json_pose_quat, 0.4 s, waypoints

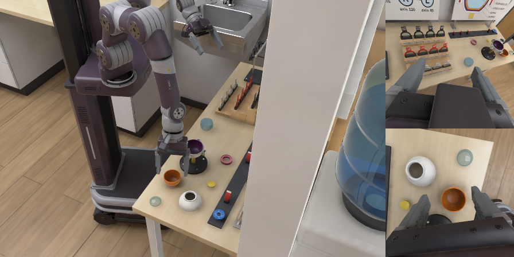R 292 -472 76, -1 -32 -95, -100 0 1, 82. L 382 51 244, 53 -65 -54, -73 -68 11, 94. Base. Camera 455 -1317 1062, -8 73 -68, 99 10 -1
{"right": {"position": [0.292, -0.472, 0.076], "rotation": [0.117, 0.697, -0.699, 0.110], "gripper": 0.082}, "left": {"position": [0.382, 0.051, 0.244], "rotation": [0.234, 0.814, -0.327, 0.419], "gripper": 0.094}, "base": [0.000, 0.000, 0.000]}

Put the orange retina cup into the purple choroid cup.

{"right": {"position": [0.288, -0.466, 0.049], "rotation": [0.113, 0.699, -0.697, 0.114]}, "left": {"position": [0.382, 0.052, 0.244]}}
